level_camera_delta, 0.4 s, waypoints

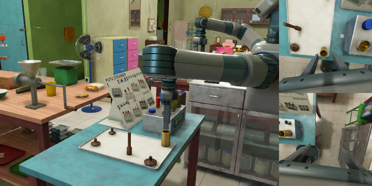R 397 230 1649, 0 100 0, 53 0 85, 128. L 135 438 1077, 0 100 1, 21 -1 98, 60. Base. Camera 550, 0 26 97, 100 -2 0

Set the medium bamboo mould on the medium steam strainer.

R500500501 L499547492499501500500 B500500500
